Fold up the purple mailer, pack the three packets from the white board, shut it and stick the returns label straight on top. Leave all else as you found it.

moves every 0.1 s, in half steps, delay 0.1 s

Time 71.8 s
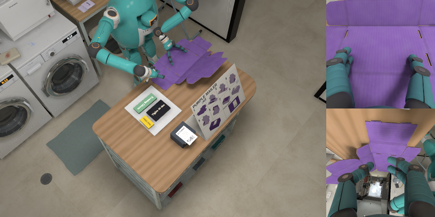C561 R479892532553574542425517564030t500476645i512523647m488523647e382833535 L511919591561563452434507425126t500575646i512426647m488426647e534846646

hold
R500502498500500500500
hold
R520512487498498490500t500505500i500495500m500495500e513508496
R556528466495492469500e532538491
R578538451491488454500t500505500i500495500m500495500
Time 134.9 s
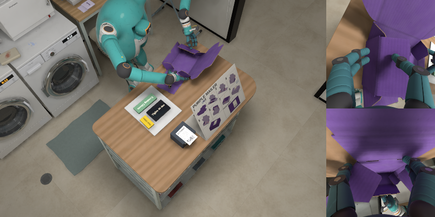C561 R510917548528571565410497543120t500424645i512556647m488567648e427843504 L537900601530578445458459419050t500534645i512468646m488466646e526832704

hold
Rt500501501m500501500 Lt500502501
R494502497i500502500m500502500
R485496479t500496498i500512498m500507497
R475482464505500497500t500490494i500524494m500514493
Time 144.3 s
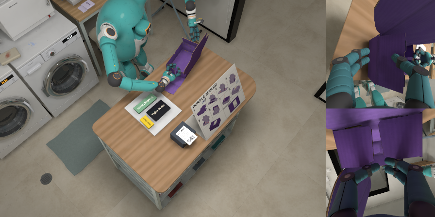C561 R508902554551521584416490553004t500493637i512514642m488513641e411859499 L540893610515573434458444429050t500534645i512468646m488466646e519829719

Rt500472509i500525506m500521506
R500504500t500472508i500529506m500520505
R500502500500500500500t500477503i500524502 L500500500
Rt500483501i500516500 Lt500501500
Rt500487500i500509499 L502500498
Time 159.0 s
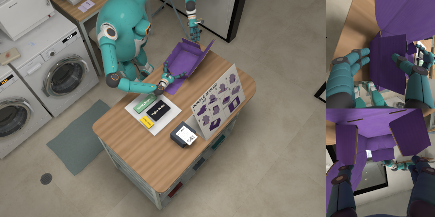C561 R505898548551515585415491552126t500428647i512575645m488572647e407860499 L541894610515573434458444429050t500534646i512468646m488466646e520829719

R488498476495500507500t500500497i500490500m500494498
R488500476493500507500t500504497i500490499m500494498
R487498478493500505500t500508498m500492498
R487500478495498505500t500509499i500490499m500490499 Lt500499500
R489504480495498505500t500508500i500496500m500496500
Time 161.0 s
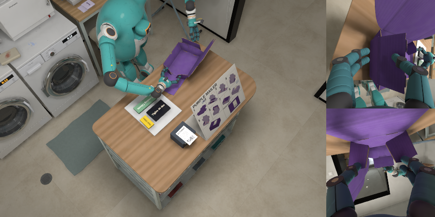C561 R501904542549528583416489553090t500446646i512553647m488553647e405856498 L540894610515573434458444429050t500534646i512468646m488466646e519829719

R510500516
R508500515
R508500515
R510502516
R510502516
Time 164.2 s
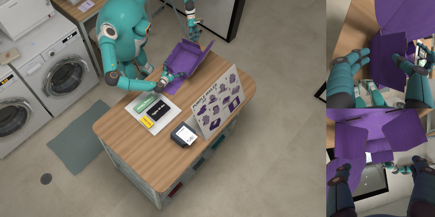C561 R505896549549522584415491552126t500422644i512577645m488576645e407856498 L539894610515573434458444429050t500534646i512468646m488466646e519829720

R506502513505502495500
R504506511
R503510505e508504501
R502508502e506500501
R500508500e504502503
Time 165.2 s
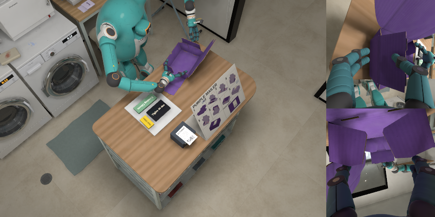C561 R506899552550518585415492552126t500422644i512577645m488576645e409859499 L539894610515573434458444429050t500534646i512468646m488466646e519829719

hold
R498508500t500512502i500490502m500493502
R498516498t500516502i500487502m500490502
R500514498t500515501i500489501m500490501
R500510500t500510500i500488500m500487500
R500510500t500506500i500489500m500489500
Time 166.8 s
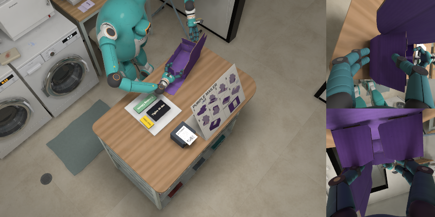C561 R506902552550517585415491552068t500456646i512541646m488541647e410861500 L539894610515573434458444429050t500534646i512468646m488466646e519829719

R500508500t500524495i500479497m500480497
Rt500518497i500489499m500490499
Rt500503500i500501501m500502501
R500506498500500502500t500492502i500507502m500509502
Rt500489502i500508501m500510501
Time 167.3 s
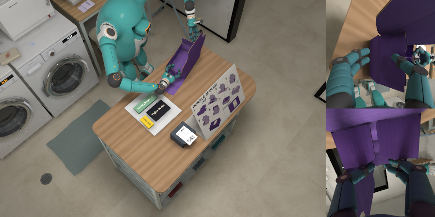C561 R506902552550517585415490552030t500478642i512526645m488524645e410861500 L539894610515573434458444429050t500534646i512468646m488466646e519829720

Rt500489502i500507501m500509501
R500510498502500502500t500490502i500506501m500507501
Ri500505501
Rt500493501i500504500m500503500
R500512498t500493501i500504500m500502500
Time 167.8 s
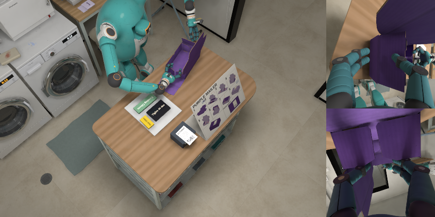C561 R506902552549517585415488551050t500468645i512535647m488536647e410861500 L539894611515573434458444429050t500534646i512468646m488466646e519829719

R501514496502500502500m500502500
R501514496501500504500t500493500
hold
Rm500501500
hold
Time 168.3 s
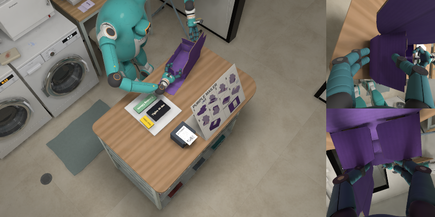C561 R506902552549517586415487551054t500467645i512538646m488538647e411861500 L539894611515573434458444429050t500534646i512468646m488466646e519829719

Rt500493501i500502500m500501500
hold
R503516496
R503516494
R505516495498500500500 L501500496
L495502483503498496500
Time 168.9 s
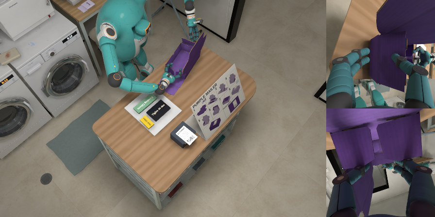C561 R506902552549517586415488551055t500466645i512539646m488539647e411862500 L539894611515573434458444429050t500534646i512468646m488466646e519829719

L486506470507494491500
L483510463510492487500
L485514463511492483500
L493522467514492476500
L497528469514492472500
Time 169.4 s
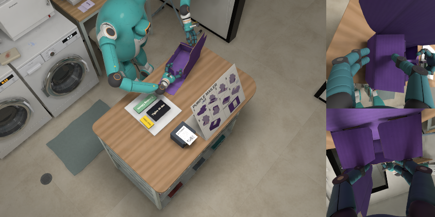C561 R507902552549517586414489551056t500466645i512539646m488539647e411862500 L536896603528575441456455422049t500533645i512468646m488466646e523831711

L504532474512492472500
L509534481510492471500
L512534488508492475500e513526453
L513534492507494479500
L515532494511496481500
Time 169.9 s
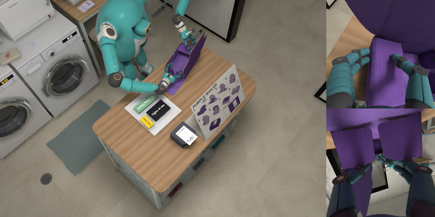C561 R506902552549517586414489551056t500466645i512539646m488539647e411862500 L537904598551570450453474416051t500535646i512468646m488466646e528838695

L515530492515498482500
L516528490519498485500t500499500
L514524490522500489500
L511514494517500495500
Lt500499500
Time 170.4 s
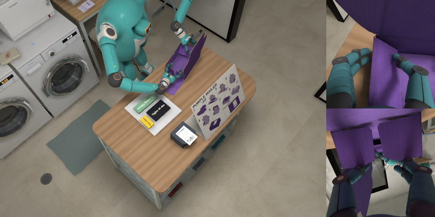C561 R507902552549517586414489551056t500466645i512539646m488539647e411862500 L541911596561569460451493413051t500535646i512468646m488466646e530842684

hold
hold
L504508501504500499500i500503501m500504501
L505514505509500497500t500499500i500511501m500512501
L505516505510500498500t500499500i500511500m500512500
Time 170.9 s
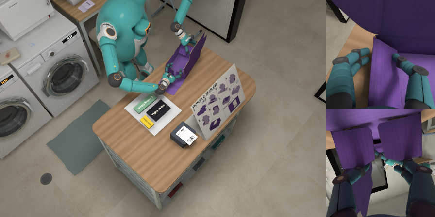C561 R506902552549517586414489551056t500466645i512539646m488539647e411862500 L541911596561570463451497413050t500535645i512469647m488468647e530842682

L506516503512498498500t500497499i500501499m500501499
L506516503512498498500t500494499i500499499m500499499
L504516503512500498500t500491499i500501499m500501499
L504514503514500498500t500492499
L504514503514500498500
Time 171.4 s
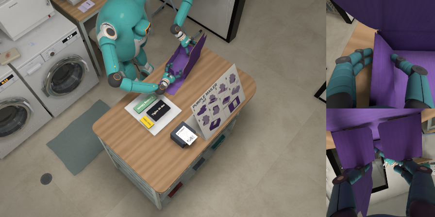C561 R506902552549517586414489551056t500466645i512539646m488539647e411862500 L542915598563571471451508413037t500529645i512475646m488475646e530842678

Lt500495500i500503500m500503500
Lt500494500i500503500m500503500
Lt500494499i500504499m500504499
Lt500492498i500505499m500505499
Lt500491498i500506499m500505499
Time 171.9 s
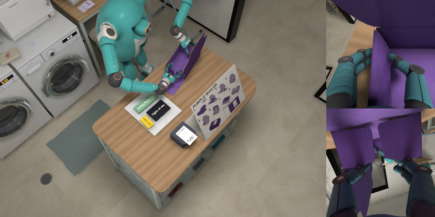C561 R507902552549517586414489551056t500466645i512539646m488539647e411862500 L542916598564572474451512413028t500525645i512480645m488480645e529842676

Lt500491498m500505499
Lt500490498i500505499m500505499
Lt500489497i500506499m500505499
L504502501498500498500t500488496i500507498m500505499
L504502503496500499500t500488496i500509498m500506499
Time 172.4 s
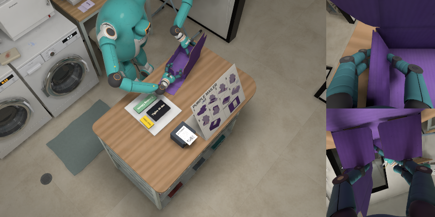C561 R507902552549517586414489551056t500466645i512539646m488539647e411862500 L542916598564572474451512413021t500522645i512482645m488484645e529842676

L505502505491500503500t500487496i500510497m500507498
L507502505489500506500t500486495m500507498
L507502507489500506500t500484495i500510497m500508498e502496527
L507500507489500506500t500482494
L509500507487498506500t500481493i500509497m500508497
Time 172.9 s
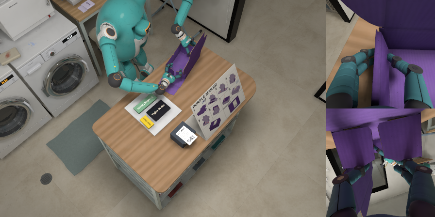C561 R507902552549517586414489551056t500466645i512539646m488539647e411862500 L542916599561572467451503413019t500522645i512485645m488486645e530842680

L509500507487498506500t500480492i500510497m500509497
L509500509487500506500t500479491i500511496m500510496
L507500507487500506500m500511496
L507500507487500506500t500480491i500510496m500511496
L505498505489500504500t500481492i500509497m500511497
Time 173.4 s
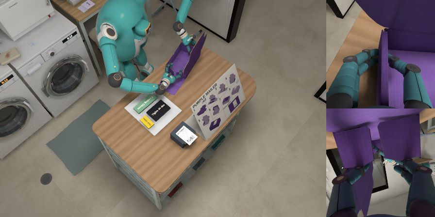C561 R507902551549517586415489551056t500465645i512539646m488539647e411862500 L543916600557571460451490413007t500515643i512491643m488490643e530844688

Li500509497m500511496
R500516498 Lt500483493i500510497m500512496
Lt500482491i500511496m500514495
Lt500481490i500512495
L502504498503498496500t500482491i500511496
L503510496508496487500t500485493i500508497m500511496
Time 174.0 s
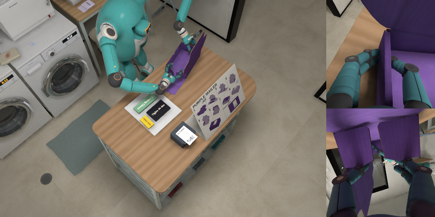C561 R507902551549517586415489551057t500465645i512539646m488539647e411862500 L543916601556571457451487414004t500513643i512492644m488491644e530844691

L503512494511494479500t500487495i500506498m500509497
L503516494513494480500t500489496i500505498m500507498
L503518496510496485500t500491496m500506498
Lt500492497i500505498
Lm500504499
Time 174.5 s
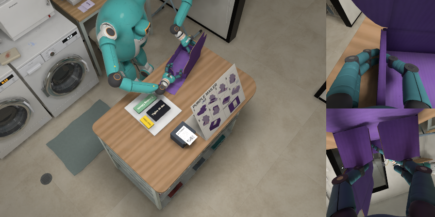C561 R507902552549517586415489551057t500464645i512538646m488539647e411862500 L544916600568565465454501411005t500513644i512491645m488491644e530847683

Lt500492497i500504498
Lt500493497
L505518497i500504499
L505522497t500493498m500504499
L503526496
L504530499
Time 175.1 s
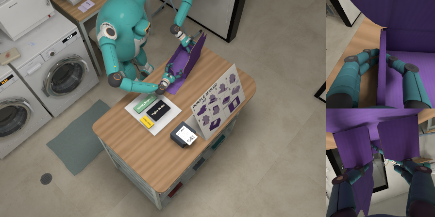C561 R507902552549517586415489551057t500464645i512538646m488539647e411862500 L544916600567565465453501412005t500513643i512491645m488491645e530847683

L504530499503498494500t500494498m500504499
L504530499505498493500
L504530499507498491500
L502528498508496489500
L503528496508496489500
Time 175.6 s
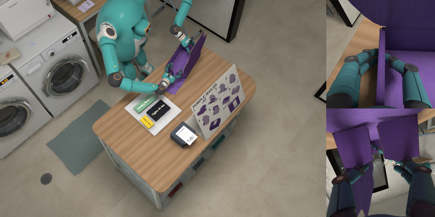C561 R506902552549517586415489551057t500464645i512538646m488539647e411862500 L544917600567566467452504412005t500512644i512490645m488490645e530846682

L503528496510496487500
hold
hold
R503506496
R501496496
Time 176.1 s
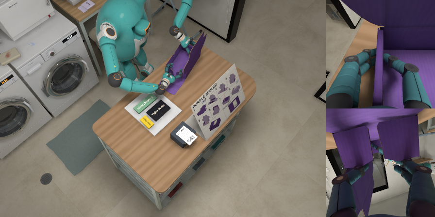C561 R507902552549517586415489551057t500464645i512538646m488539647e411862500 L544917600569566470452510413005t500513644i512490645m488491645e530846679

R499484492498500502500
R496474487491498503500
R482472471476494509500t500498500i500501500m500501500
R466476456462490512500
R460480447455488517500
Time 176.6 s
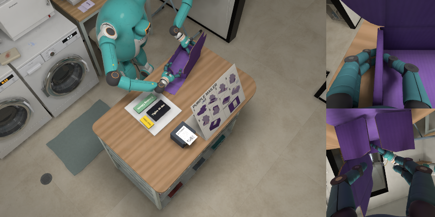C561 R504897549546527585414490550062t500460646i512539646m488539647e409854498 L544917600569566470452510413005t500513644i512490645m488491645e530846679

R456490447452488521500
R455502449451488527500
R457514451453490531500e503438509
R457518453455490531500e509446509
R456520455453488531500 Le499518478
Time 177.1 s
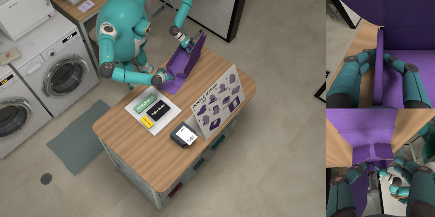C561 R491896535528569567411492545063t500459646i512540646m488539647e404833499 L544917600569566470452510413005t500513644i512490645m488491645e530846679

R458526455453488531500
R460526455453488531500
R462532458453488531500
R466530460456488526500
R480520475471492516500
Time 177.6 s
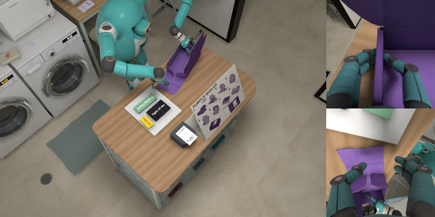C561 R477903523498595532410484541063t500459646i512540646m488539647e409824501 L544917600569566470452510413005t500513644i512490645m488491645e530845679

hold
hold
hold
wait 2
R505506497
hold
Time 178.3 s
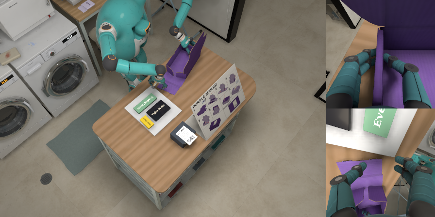C561 R474906520490598520410483540063t500459646i512540646m488539647e411823502 L544917600569566470452510413005t500513644i512490645m488491645e530845679

R504504499
hold
hold
R505528497490496513500t500504500i500496500m500496500
R507552497481492521500t500505500i500495500m500495500
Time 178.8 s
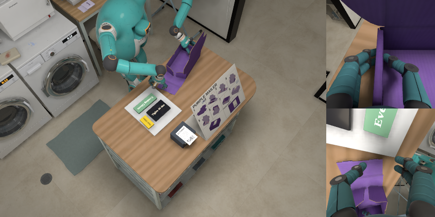C561 R475907520489598519410482540063t500459646i512540646m488539647e412823502 L544917600569566470453510413005t500513644i512490645m488491645e530845679

R508550499485494518500t500505500
R504534499493498509500t500501500i500499500m500499500
R504524503t500508498i500494499m500494499
R509518509t500503500i500498500m500498500
R514510516t500508498i500494499m500494499 L502528498501496492500
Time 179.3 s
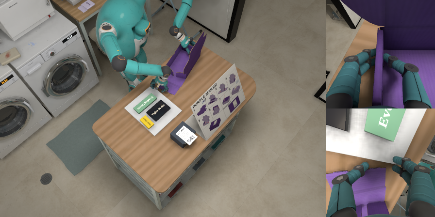C561 R475917520478597509411476539050t500466645i512534646m488534646e423827505 L544917600569566470453511413005t500512644i512490645m488491645e530845678

R513504518502500500500t500499501i500500501m500500501
R508494511507502495500t500497501
R505484507516504488500
R505478507525504484500t500496501i500501500m500501500
R509476509529504480500t500496501
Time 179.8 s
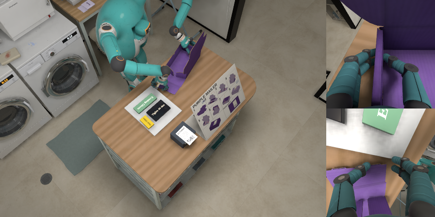C561 R476915522483597516411478540048t500468645i512533647m488533647e421827504 L544917600569566471453511413005t500512644i512489646m488491645e530845678

R510474514540506478500e448504484
R513472520549508473500t500495501
R516474527553508474500
R521478534552506478500t500494501
R522486540545504483500t500493501
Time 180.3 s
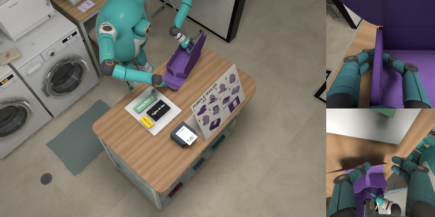C561 R478907526508585552410483541047t500469645i512533647m488533647e406830500 L544917600570565472454512412005t500512643i512489646m488490645e530845678

R522494540535502485500t500493501
R520496527519498483500
R517502519505490479500
R513506510493478469500t500499500
R508506501482468459500
